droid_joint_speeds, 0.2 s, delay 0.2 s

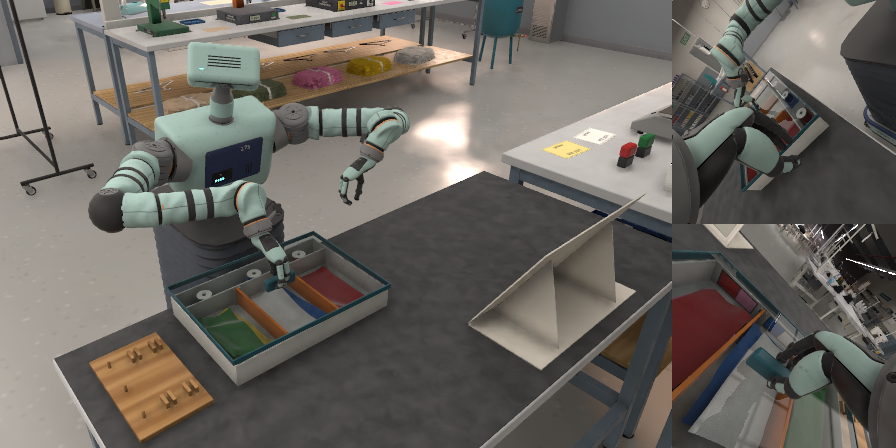R joints 94 66 -72 118 84 -95 113, 563 -157 92, 2 1 -100, 99 -11 2, 12, tips 14 27 104, 22 50 106, 2 52 105. L joints 83 71 -45 108 143 -89 -9, 479 146 169, 0 0 -100, 3 100 0, 17, tips 12 -24 104, 18 -54 105, 3 -55 105. Torso joints 146. Base. Camera 1462 -756 856, -66 57 -50, 65 76 0

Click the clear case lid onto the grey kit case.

[-0.02, 0.01, 0.01, 0.00, -0.02, 0.04, -0.07, 1.00, 0.000, 0.000, 0.000, -0.002, -0.009, -0.005, 0.000, -0.005, -0.001, 0.00, 0.00, 0.00, 0.00, 0.00, 0.00, 0.00, 0.79, 0.000, 0.000, 0.000, 0.000, 0.000, 0.000, 0.000, 0.000, 0.000, 0.000, 0.000, 0.000, 0.00]
